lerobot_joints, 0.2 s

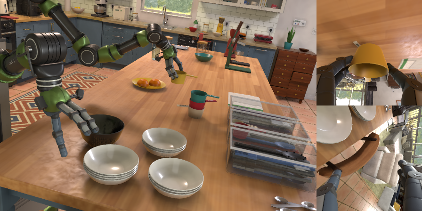R joints 12 49 68 0 -109 0, 818 -370 1110, 72 -14 -67, 66 -13 74, 126, tips 0 -75 146, 12 74 147, -12 74 147. L joints 18 38 85 -27 -79 -104, 755 458 1103, 56 -3 -83, 7 100 0, 70, tips 0 44 145, 12 -42 147, -12 -43 146. Torso joints 666. Camera 1229 -852 1471, -37 86 -37, 89 44 13
{"right_j1.pos": 11.6, "right_j2.pos": 49.4, "right_j3.pos": 67.8, "right_j4.pos": 0.4, "right_j5.pos": -109.4, "right_j6.pos": -0.3, "right_grip.pos": 100, "right_thumb_x.pos": 0.0, "right_thumb_y.pos": -74.8, "right_thumb_z.pos": 145.6, "right_index_x.pos": 11.5, "right_index_y.pos": 73.6, "right_index_z.pos": 146.7, "right_middle_x.pos": -11.5, "right_middle_y.pos": 73.6, "right_middle_z.pos": 146.7, "left_j1.pos": 17.9, "left_j2.pos": 37.7, "left_j3.pos": 85.3, "left_j4.pos": -26.6, "left_j5.pos": -78.7, "left_j6.pos": -104.2, "left_grip.pos": 55, "left_thumb_x.pos": 0.0, "left_thumb_y.pos": 44.1, "left_thumb_z.pos": 145.5, "left_index_x.pos": 11.5, "left_index_y.pos": -42.3, "left_index_z.pos": 146.7, "left_middle_x.pos": -11.5, "left_middle_y.pos": -43.2, "left_middle_z.pos": 146.5, "t1.pos": 666.4}

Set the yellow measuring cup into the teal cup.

{"right_j1.pos": 11.6, "right_j2.pos": 49.4, "right_j3.pos": 67.8, "right_j4.pos": 0.4, "right_j5.pos": -109.4, "right_j6.pos": -0.3, "right_grip.pos": 100, "right_thumb_x.pos": 0.0, "right_thumb_y.pos": -74.8, "right_thumb_z.pos": 145.6, "right_index_x.pos": 11.5, "right_index_y.pos": 73.6, "right_index_z.pos": 146.8, "right_middle_x.pos": -11.5, "right_middle_y.pos": 73.6, "right_middle_z.pos": 146.8, "left_j1.pos": 15.7, "left_j2.pos": 46.1, "left_j3.pos": 69.5, "left_j4.pos": -27.7, "left_j5.pos": -70.2, "left_j6.pos": -98.5, "left_grip.pos": 44, "left_thumb_x.pos": 0.0, "left_thumb_y.pos": 39.3, "left_thumb_z.pos": 145.8, "left_index_x.pos": 11.5, "left_index_y.pos": -38.1, "left_index_z.pos": 146.7, "left_middle_x.pos": -11.5, "left_middle_y.pos": -38.7, "left_middle_z.pos": 146.4, "t1.pos": 666.4}
